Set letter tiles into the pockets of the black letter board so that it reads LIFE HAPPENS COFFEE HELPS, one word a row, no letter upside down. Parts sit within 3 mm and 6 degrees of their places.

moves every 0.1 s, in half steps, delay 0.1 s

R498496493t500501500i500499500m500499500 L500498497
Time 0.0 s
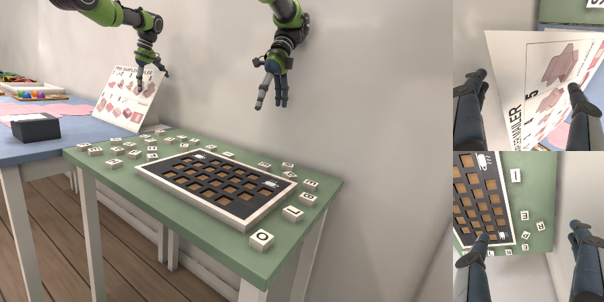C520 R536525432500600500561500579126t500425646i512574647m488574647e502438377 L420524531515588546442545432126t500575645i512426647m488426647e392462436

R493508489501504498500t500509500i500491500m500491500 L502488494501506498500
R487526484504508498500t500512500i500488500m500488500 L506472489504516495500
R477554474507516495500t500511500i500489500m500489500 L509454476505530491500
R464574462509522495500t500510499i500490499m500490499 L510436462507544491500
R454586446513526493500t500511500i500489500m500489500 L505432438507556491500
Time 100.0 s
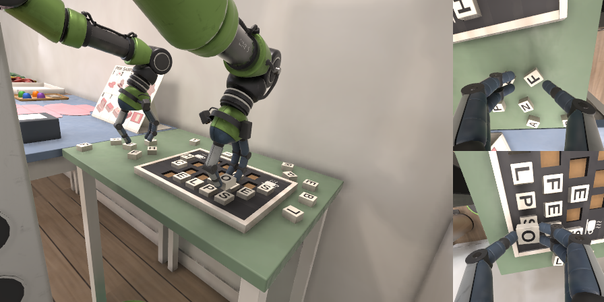C520 R502557370502599510564491577032t500475645i512524646m488524646e481475301 L433559431504600504419506442044t500532646i512470647m488470647e394473377

R415508631502496507500t500508498i500493498 L390510604495520509500
R414512628 L390512601498520506500
R420514618506498505500 L397514592499520504500
R430518602508498503500t500509498 L410516579500518503500
R447522578 L428516563500514503500
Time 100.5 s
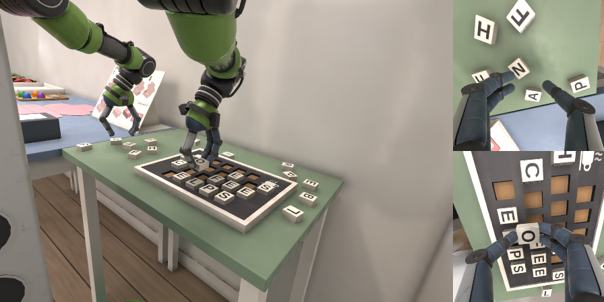C520 R486559394499599512562491578032t500475645i512524646m488524646e489477319 L413562450502600501412502453044t500532646i512470647m488470647e406476380

R464524556 L447516545500510503500
R480526532 L468518528
R490524515 L484520513
R495518503 L493516505502502501500
hold
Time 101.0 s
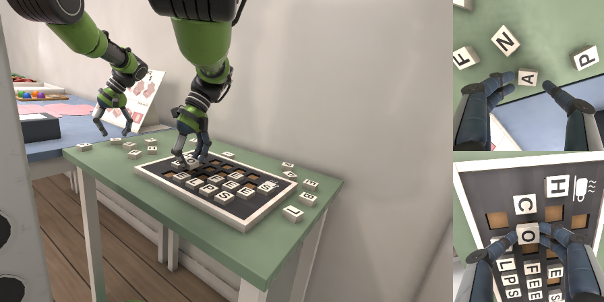C520 R481564402499599513562490578031t500475645i512524646m488524646e489477327 L407565456501600500410501457044t500532646i512470647m488470647e409476385

Rt500507498i500494498 L498504499
Rm500494498
hold
Rt500508498
R501500498t500509497i500493498m500493498
Rt500510497i500492498m500492498
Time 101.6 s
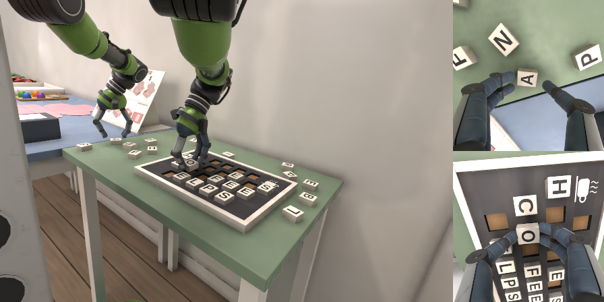C520 R481565402498599514562490578032t500475645i512524646m488524646e489477327 L407566456501600501410501457044t500532646i512470647m488470647e409476385

L501498498
L502498497
Rm500491498
hold
hold
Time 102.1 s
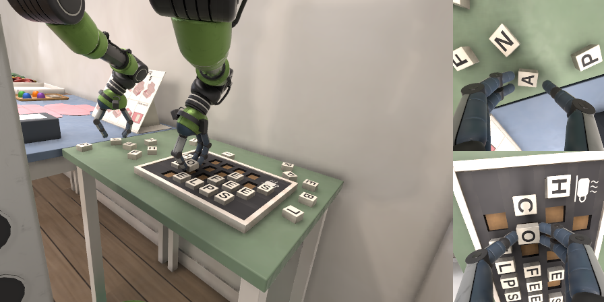C520 R482565402498599514562490578031t500476645i512524646m488524646e489477327 L407566456501600501410501457044t500532646i512470647m488470647e409476385

R500504497501500498500 L500508500
R500510497502500497500 L500516500
R499512494498500496500 L502520501
R499510494495500496500 L501520498
R498510499484500495500 L501516498500502500500
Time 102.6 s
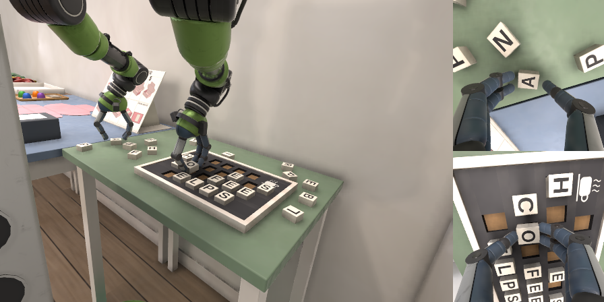C520 R482567402500599513562490578031t500476645i512524646m488524646e489477328 L407569457501600501410501457044t500532646i512470647m488470647e409477386

R499510504477500494500 L500512497
R498508506478500495500
L498504499
hold
hold
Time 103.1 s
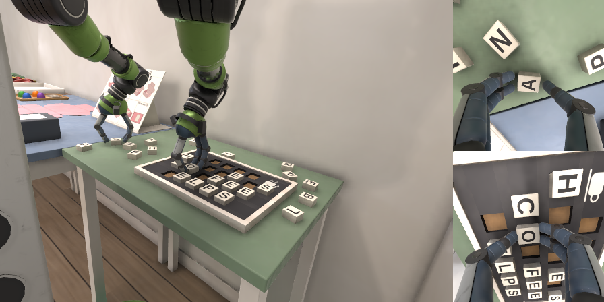C520 R481568402502600502562497579031t500476645i512524646m488524646e489476337 L407571457501600500409501458044t500532646i512470647m488470647e409477387

L500498497
hold
Rt500507498i500494498m500493498 Lt500495500i500504500m500505500
R500500497t500502500i500498500m500498500 L498500499i500505500
Rt500499500i500501500m500501500 L497502498t500495500i500505500m500505500
R500496497t500498500i500502500m500502500 Lt500499500i500501500m500501500
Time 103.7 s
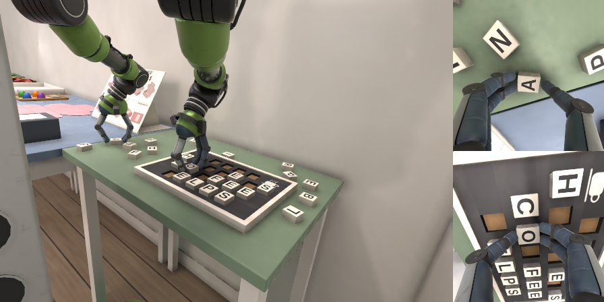C520 R481568402502600501562497579032t500475645i512525646m488525647e489476337 L407571457501600501409501458037t500527646i512473647m488474647e409477387

R500492497t500496500i500503500m500503500 Lt500493498i500505499m500505499
R500476497t500496500i500504500m500504500 L500498497t500488497i500509498m500509498
R501464498500502500500i500503500 L500496497t500486496i500511497m500512497
R513462500500512500500t500498500m500503500 L500488497t500488496i500510497m500511497
R532470502500526500500t500498501i500502500 L500476497t500490497m500510497
